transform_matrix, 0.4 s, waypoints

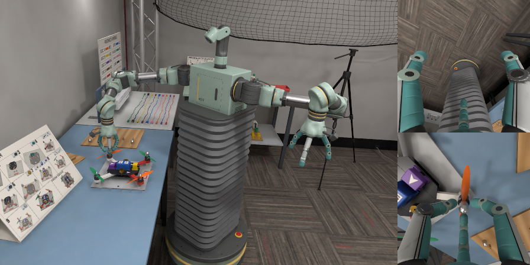R 499 -316 82, 0 0 -100, -48 -88 0, 30, tips 0 -23 146, 20 12 147, -20 12 147. L 204 579 304, 0 0 -100, 99 15 0, 142, tips 0 82 147, 71 -41 147, -71 -41 147. Base. Camera 1245 873 810, -71 -57 -41, -65 76 6
right matrix: 0.879 -0.476 0.002 0.499 -0.476 -0.879 0.001 -0.316 0.001 -0.001 -1.000 0.082; gripper: 0.030; thumb: 0.000 -0.023 0.146; index: 0.020 0.012 0.147; middle: -0.020 0.012 0.147
left matrix: -0.151 0.988 0.001 0.204 0.988 0.151 0.000 0.579 0.000 0.001 -1.000 0.304; gripper: 0.142; thumb: 0.000 0.082 0.147; index: 0.071 -0.041 0.147; middle: -0.071 -0.041 0.147
base: 0.000 0.000 0.000

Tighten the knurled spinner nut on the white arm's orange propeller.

right matrix: 0.774 0.633 -0.005 0.498 0.633 -0.774 0.004 -0.316 -0.001 -0.007 -1.000 0.082; gripper: 0.029; thumb: 0.000 -0.022 0.147; index: 0.018 0.011 0.147; middle: -0.018 0.011 0.147
left matrix: -0.145 0.989 0.003 0.204 0.989 0.145 0.000 0.579 0.000 0.003 -1.000 0.304
base: 0.000 0.000 -0.001
